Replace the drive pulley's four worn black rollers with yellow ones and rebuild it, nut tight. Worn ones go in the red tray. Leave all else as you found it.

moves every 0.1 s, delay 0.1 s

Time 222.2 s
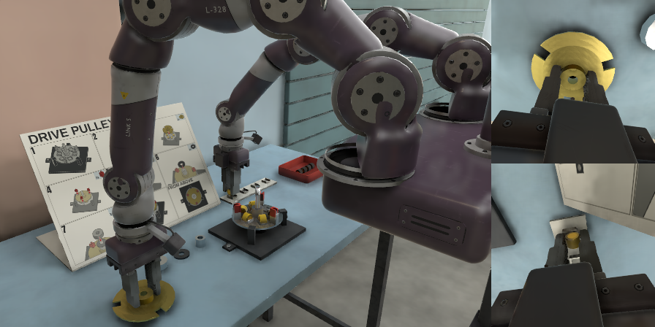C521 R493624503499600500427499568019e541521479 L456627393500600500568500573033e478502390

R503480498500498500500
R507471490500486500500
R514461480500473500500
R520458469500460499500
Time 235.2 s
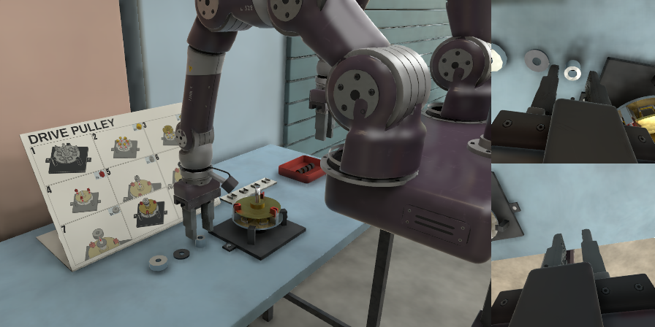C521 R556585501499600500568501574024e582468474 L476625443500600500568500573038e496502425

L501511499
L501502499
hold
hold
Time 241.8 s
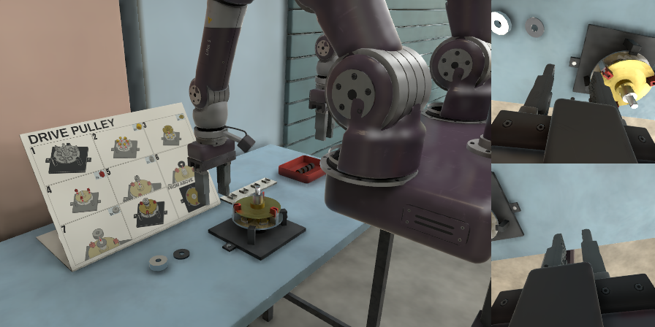C521 R556585501499600500568501574024e582468474 L480603441501600501568499573049e503484418

L462524477
L473528484
L485527491
L494517495
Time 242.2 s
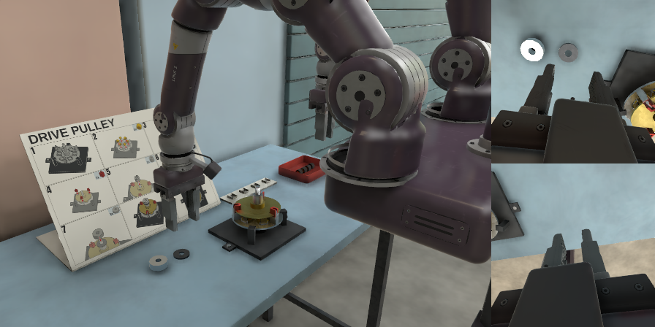C521 R556585501499600500568501574024e582468474 L467615433501600500568499573049e492495416

hold
hold
hold
L500513500
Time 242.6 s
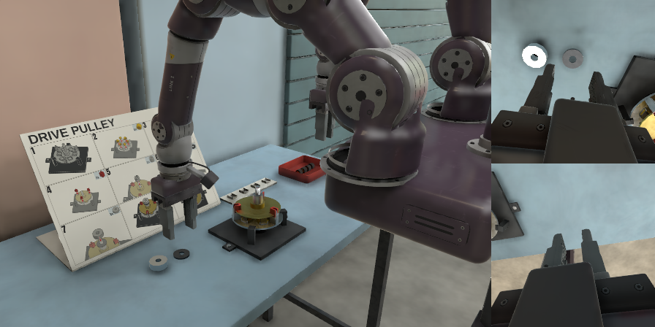C521 R556585501499600500568501574024e582468474 L467616433500600500568500573049e492496416

L500527500
L500528499
L500523499
L501516499
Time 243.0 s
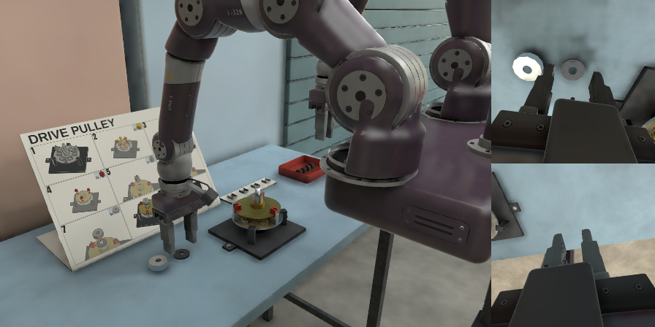C521 R556585501499600500568501574024e582468474 L466627433500600500568500573049e489504417

L501509499
L501503500
hold
hold
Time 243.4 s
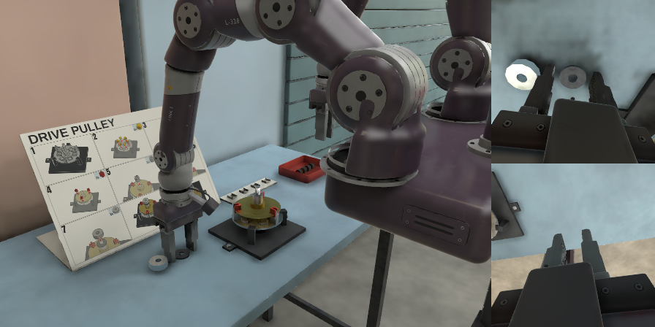C521 R556585501499600500568501574024e582468474 L467630433500600500568500573049e488508418

hold
L500499499500500500460
L500499499500500500460
L501499499500500500460
L501499500500500500490
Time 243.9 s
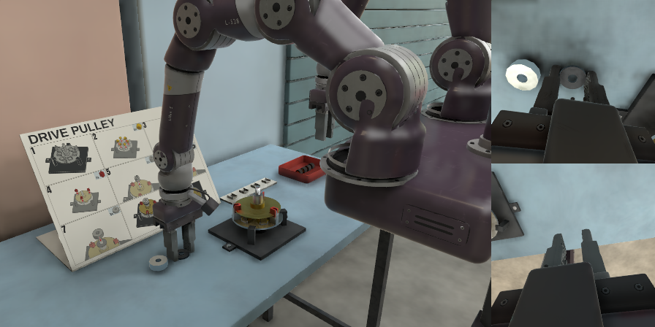C521 R556585501499600500568501574024e582468474 L467630433500600500568500573035e488508418

L501499500500500500490
L501499500500500500490
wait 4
L500485499
L501469499
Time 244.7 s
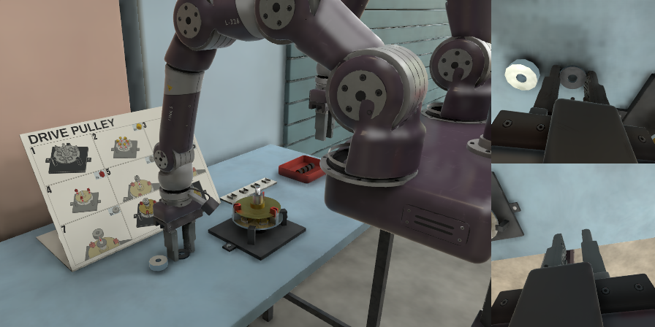C521 R556585501500600500568501574024e582468474 L466628433500600500568500573035e489506418

L505456502
L511449506
L523453512
L534461519
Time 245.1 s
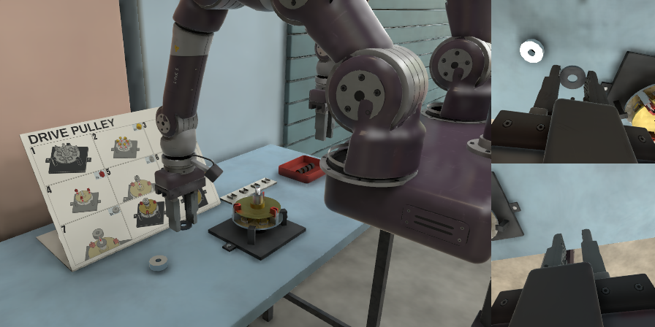C521 R556585501500600500568501574024e582468474 L470610435499600501568500573035e494493416

L542472523
L547481526
L549485527
L549486527
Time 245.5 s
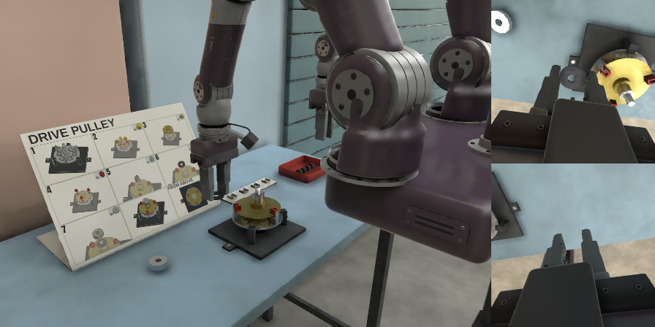C521 R556585501500600500568501574024e581468474 L488599446499600500568501573035e508481420

L545487524
L538491520
L527502514
L516511508
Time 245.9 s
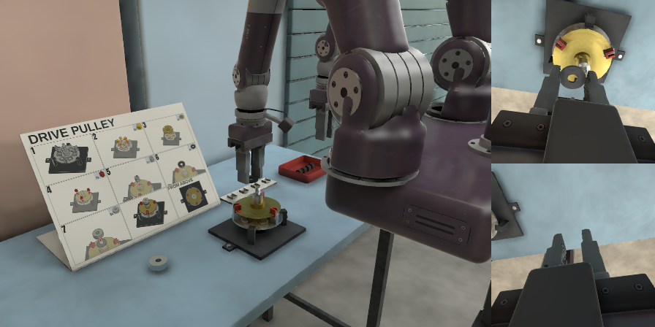C521 R556585501499600500568501574024e581468474 L506595456499600500568501573035e521477424

L508509503
hold
hold
hold
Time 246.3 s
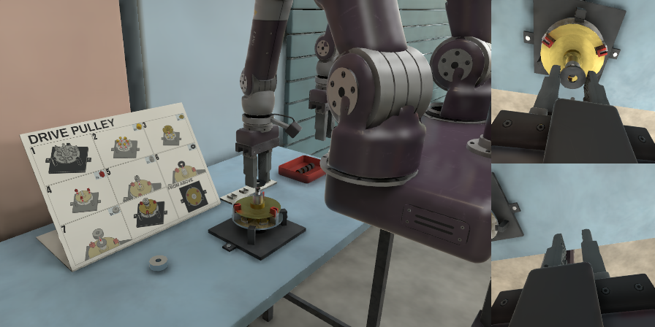C521 R556585501499600500568501574024e582468474 L509598458500600500568500573035e523480427

hold
L500502500
L500505500
L500506499
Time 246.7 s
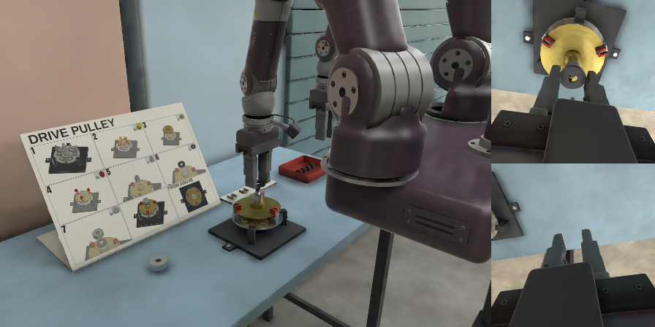C521 R556585501499600500568501574024e581468474 L509599458500600500568500573035e523481428

L500507499
hold
hold
L501499499
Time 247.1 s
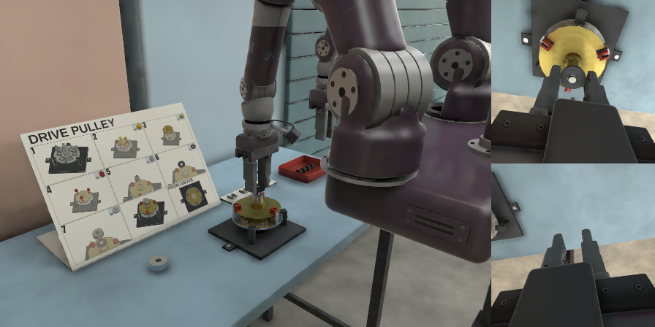C521 R556585501499600500568501574024e582468474 L509601458500600500568500573035e522482429

hold
L500500499
L500506499
L500512499
L500509499
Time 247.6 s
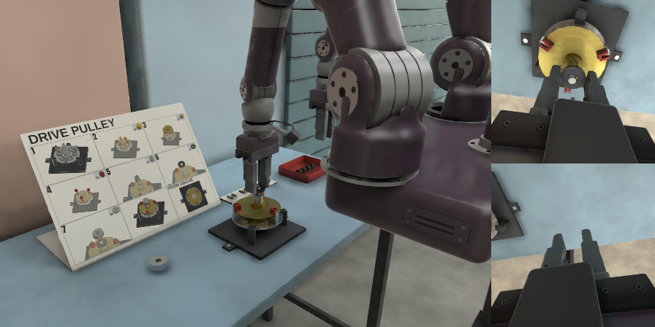C521 R556585501499600500568501574024e582468474 L509604458500600500568500573035e522484430

hold
L501500499
hold
L501500499500500500514
hold
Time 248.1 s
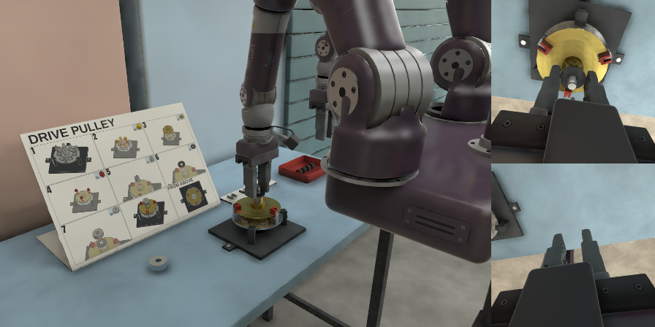C521 R556585501499600500568501574024e581468474 L509605458500600500568500573035e522485431

hold
hold
L500499499
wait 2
L500486499
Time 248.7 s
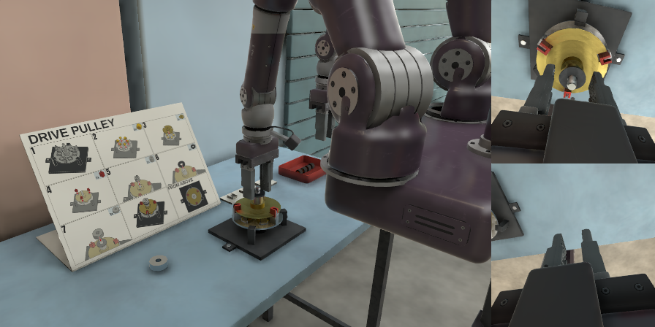C521 R556585501499600500568501574024e582468474 L509605458500600500568500573049e522485431

L500473498500499500500
L496474495500495500500
L489483492500490500500
L479496485500482500500
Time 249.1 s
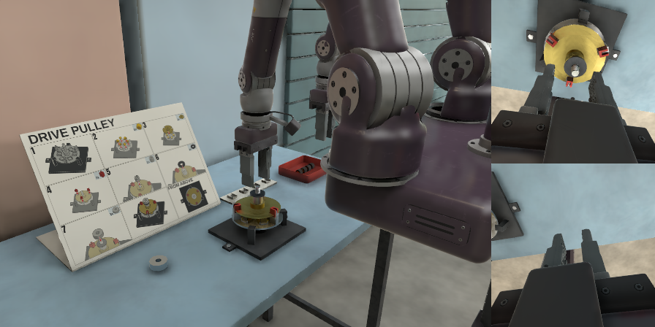C521 R556585501499600500568501574024e581468474 L507596457500600500564500577049e523479426

L469506478500473500500
L462512473499467500500
L458513470499463500500
L457513469500463501500
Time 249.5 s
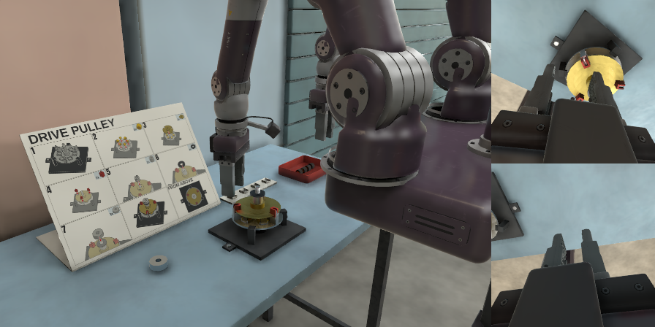C521 R556585501499600500568501574024e582468474 L490600445501600500518500598049e510481420

L457514469500462501500
L458514469499462501500
L456514469499461501500
L457516470499458501500
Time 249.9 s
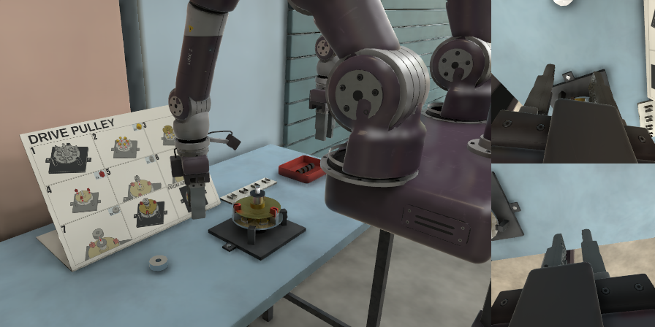C521 R556585501499600500568501574024e582468474 L474605433501600500468500595049e500485415

L461518472499457501500
L470520479500472501500
L481521486500490502500
L491513493499498502500
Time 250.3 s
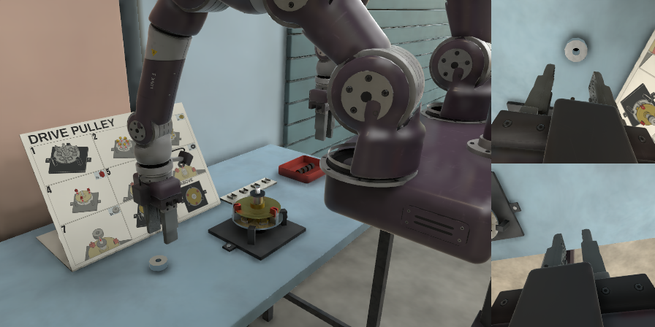C521 R556585501499600500568501574024e582468474 L458614423501600501427500568049e488494408

L498503498
hold
hold
L500515498
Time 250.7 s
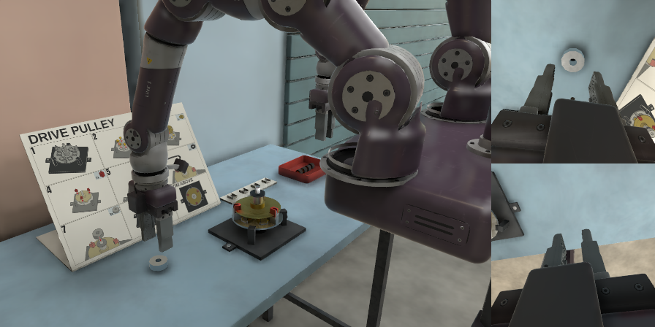C521 R556585501499600500568501574024e582468474 L457616422500600500427500568049e486497407

L499530497
L500530498
L500523499
L501512499
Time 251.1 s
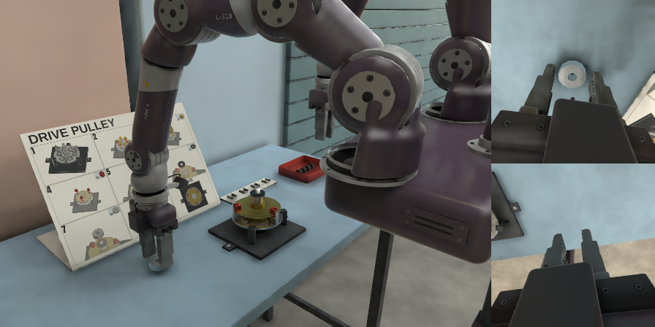C521 R556585501500600500568501574024e582468474 L456628421500600499427501568049e483505409

hold
hold
hold
L501499500500500500460
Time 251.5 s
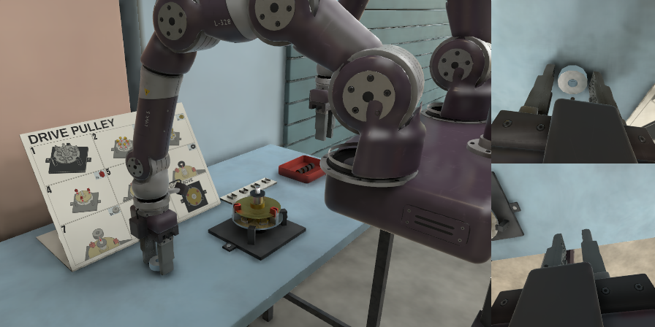C521 R556585501499600500568501574024e582468474 L457629421500600500427500568049e482508409

L501499500500500500460
L501499499500500500460
L501499499501500500490
L501499500501500500490
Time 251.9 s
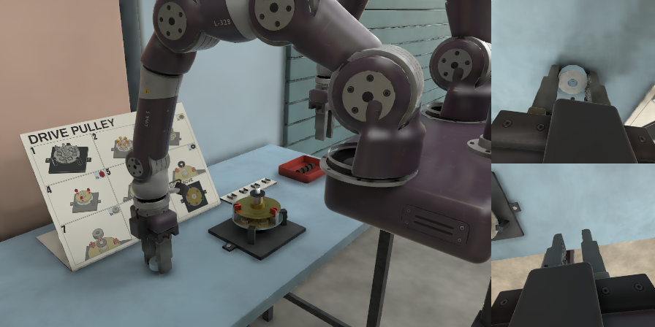C521 R556585501500600500568501574024e582468474 L457629421500600500427500568037e482508409

L500499500500500500490
hold
hold
hold
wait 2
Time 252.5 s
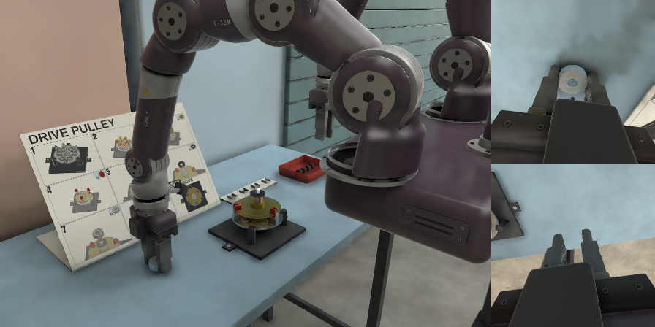C521 R556585501499600500568501574024e582468474 L456629421500600500427500568037e482508409

L501485499
L503470500
L509458505500498500500
L518453511500495500500
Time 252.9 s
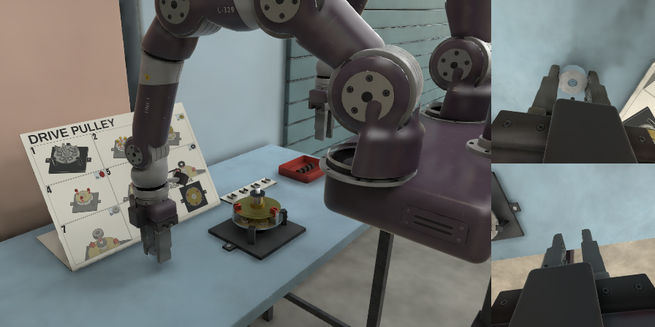C521 R556585501500600500568501574024e582468474 L457621421500600500426499568037e484503408

L529459519499487499500
L538469526499478499500
L543478529500476499500
L545483530500477499500
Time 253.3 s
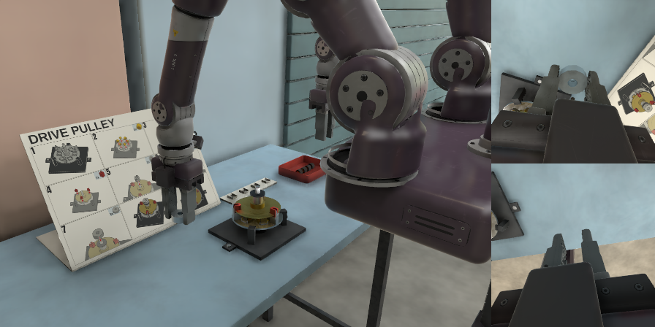C521 R556585501500600500568501574024e581468474 L473604433499600500410499544037e499485413

L546484530500478499500
L547484530501478499500
L547485530501477499500
L546485530500477499500
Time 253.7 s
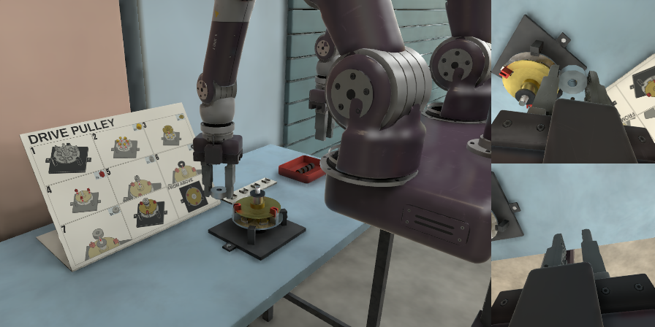C521 R556585501500600500568501574024e581468474 L493597447499600500401499510037e513479420

L540486526500480499500
L534490521500483499500
L524501515500488499500
L515510509500493499500
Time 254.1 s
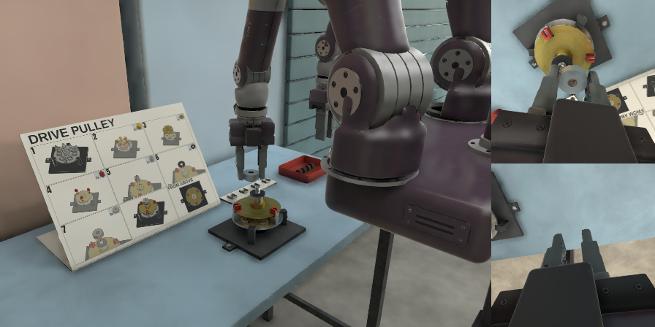C521 R556585501499600500568501574024e581468474 L507594457500600499401500485037e523477425

L507509504
L502503500501499500500
hold
hold
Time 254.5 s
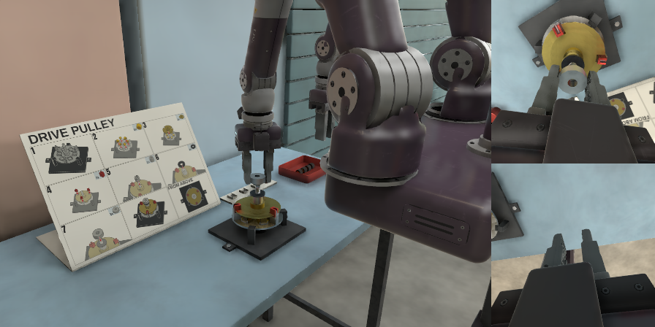C521 R556585501499600500568501574024e582468474 L509597458500600500402500482037e523479427

hold
hold
L501501499
L502504498
L501506498
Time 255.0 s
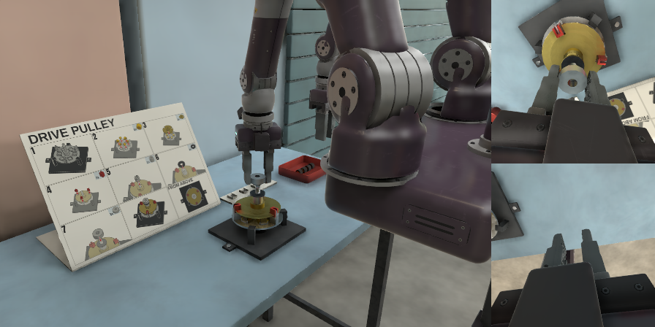C521 R556585501499600500568501574024e581468474 L509597458500600500402500482037e523479427

L500507498
L501504499
hold
L500499499
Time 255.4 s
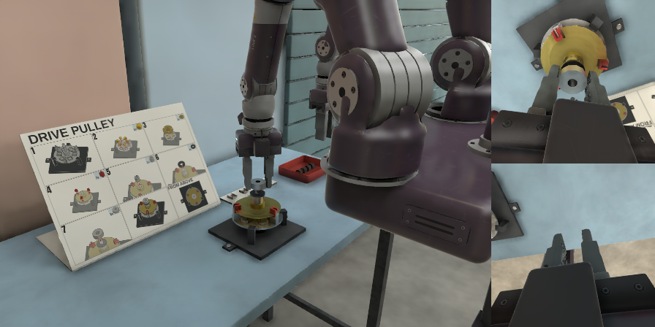C521 R556585501499600500568501574024e582468474 L509600457500600500402500482037e523481428

hold
hold
hold
L501502499
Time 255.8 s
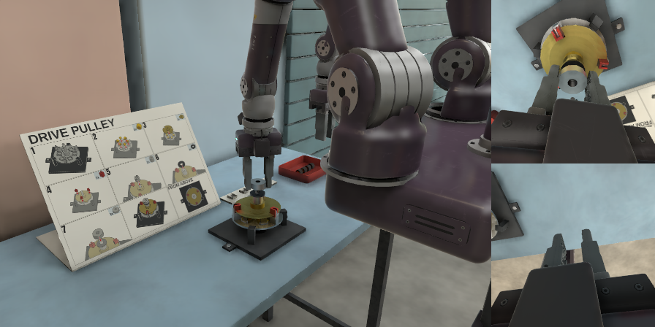C521 R556585501499600500568501574024e582468474 L509600457500600500402500482037e523481428

L501505499
L500504499
hold
hold
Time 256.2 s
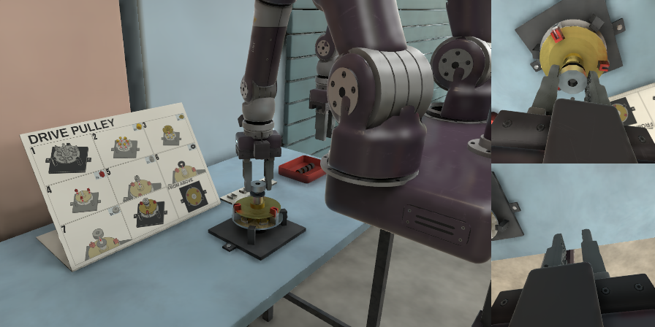C521 R556585501499600500568501574024e581468474 L509602457500600500402500482037e522482429

hold
L501501500500525500500
L501501500501550500500
L501501500501557500500
L501501500500557500500
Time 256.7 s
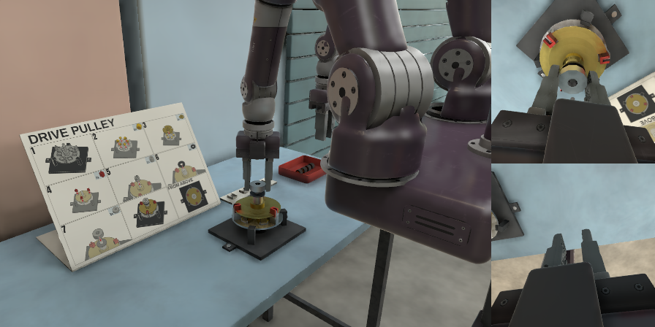C521 R556585501499600500568501574024e581468474 L509602457500600500402500520037e523482429

L501501500500558500500
L501501500500558499500
L501501499500558499500
L501501499500559499500
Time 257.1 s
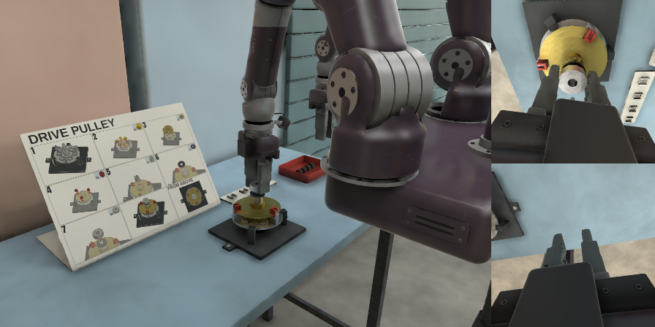C521 R556585501499600500568501574024e581468474 L509602457500600500453500588037e523482429

L502501499500559499500
L502501499500557499500
L502500499500558499500
L502500499500558499500
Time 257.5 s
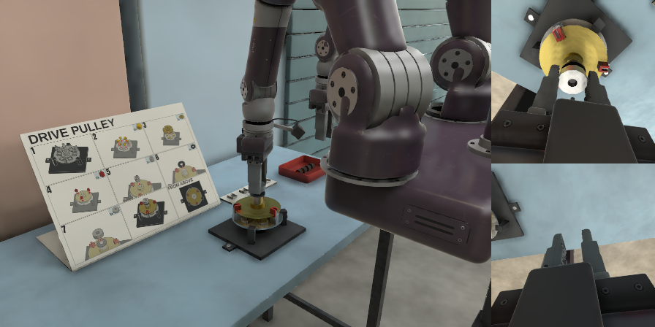C521 R556585501499600500568501574024e581468474 L509602458500600500539500592037e523482429

L501500498500557499500
L501500498500558499500
L501500498500559499500
L501500498500558499500
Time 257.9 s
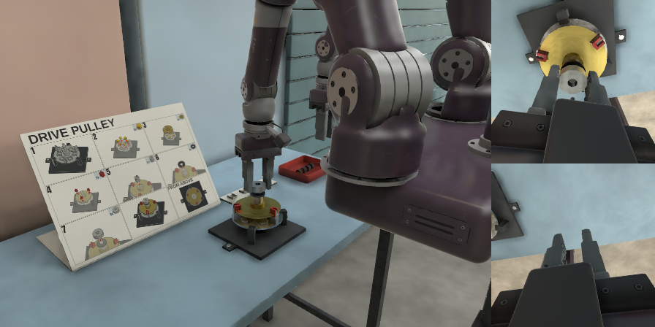C521 R556585501499600500568501574024e582468474 L509602458499600500596501527037e523482429

L501500498500558499500
L501500498500558499500
L500500498500557499500
L500500498500557499500
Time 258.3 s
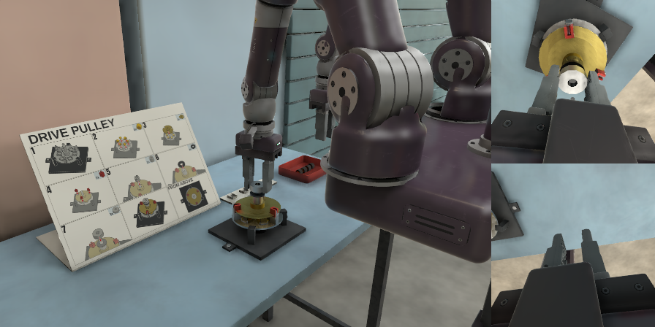C521 R556585501499600500568501574024e582468474 L509602458499600500574501433037e523482429

L500500498500557499500
L500500499500557500500
L500500499500558500500
L500500499500557500500
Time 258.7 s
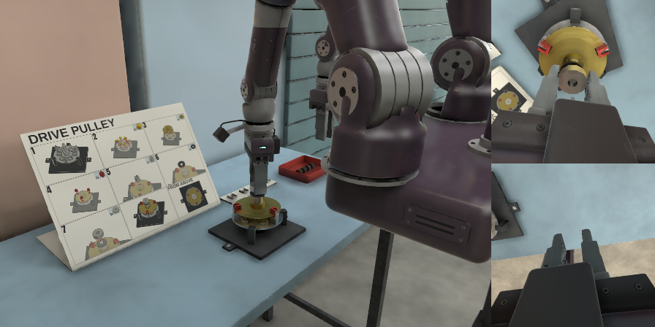C521 R556585501499600500568501574024e581468474 L509602458500600500495500400037e523483429

L500500499500558500500
L500500499500554500500
L500500499500533500500
L500500499500511500500
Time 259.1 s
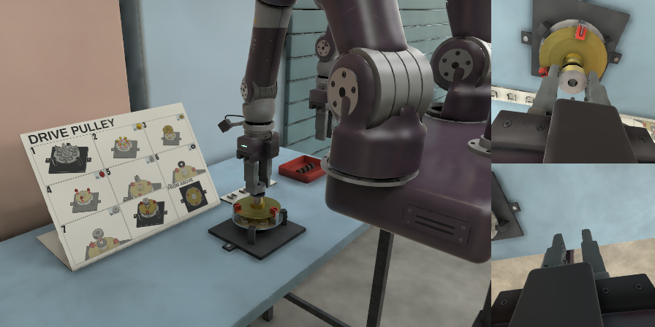C521 R556585501499600500568501574024e581468474 L509602457500600500424500435037e523483429

hold
hold
L500500500500500500510
L500500500500500500509
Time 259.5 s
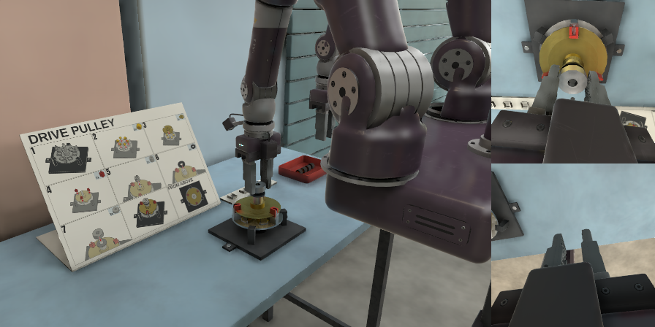C521 R556585501499600500568501574024e581468474 L509602457500600500421500438037e523483429

hold
hold
L501499499500496500500
L501499498500475500500
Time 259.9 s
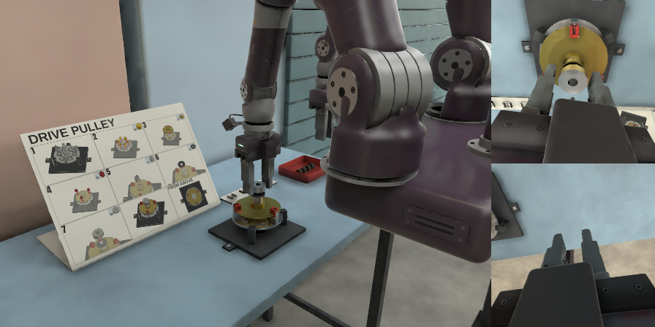C521 R556585501499600500568501574024e581468474 L509602458500600500422500437046e523483429

L500499498500453500500
L500500499500444500500
L500500500500443501500
L500499499500443501500
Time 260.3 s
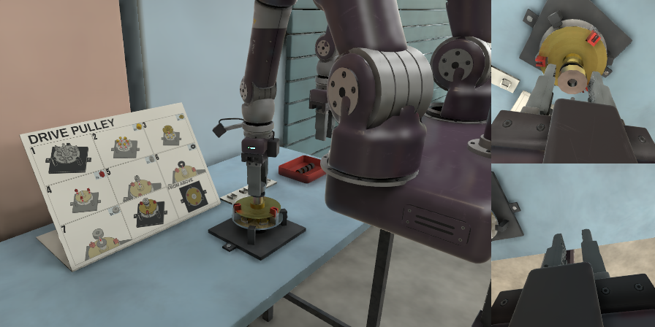C521 R556585501499600500568501574024e582468474 L509602458500600500481500402046e522483429

L501499499500443500500
L501499499500442500500
L501499499499443500500
L500499499499442500500
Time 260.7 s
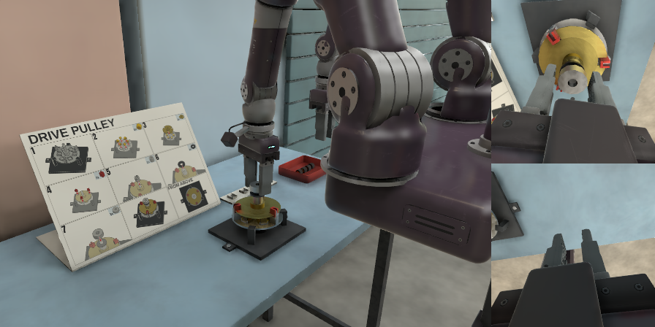C521 R556585501499600500568501574024e582468474 L509602458500600500572500431046e523483429

L500500499500442500500
L500500499500442500500
L501499499500443500500
L501499499500442500500
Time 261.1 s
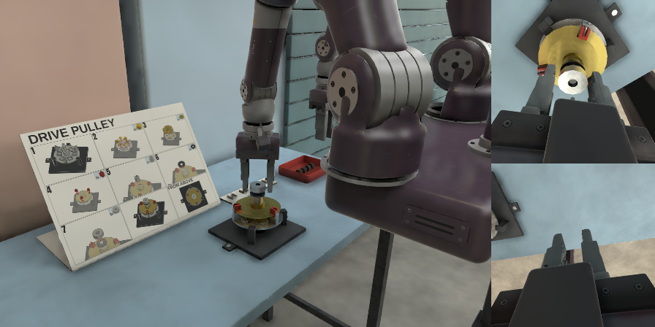C521 R556585501499600500568501574024e582468474 L509602458500600500599500513046e523483429

L501499499500443500500
L500499499500442500500
L500499499500443500500
L500500498500443500500
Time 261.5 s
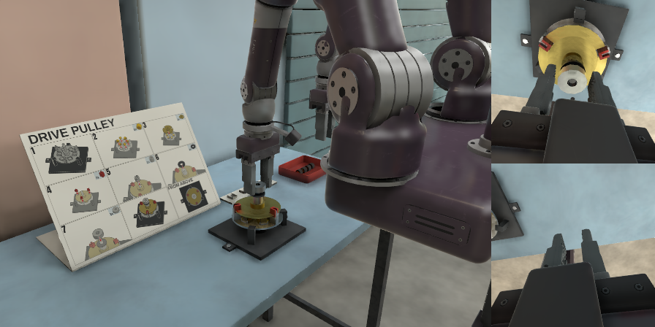C521 R556585501499600500568501574024e582468474 L509602458500600500553500585046e523483429

L501500498500442500500
L501499499500442500500
L501499499500446500460
L500499499500468500460
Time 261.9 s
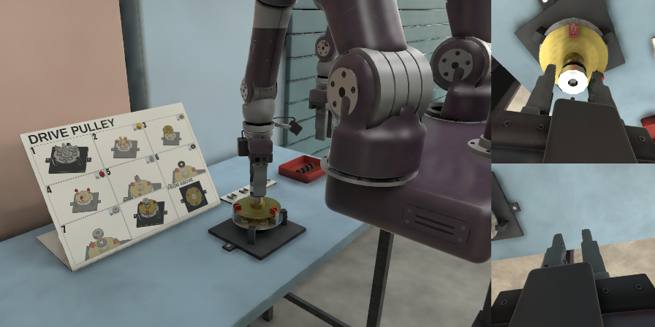C521 R556585501499600500568501574024e582468474 L509602458500600500479500598045e523483429

L500499499500489500463
hold
L500499499500504500500
L500499499500525500500
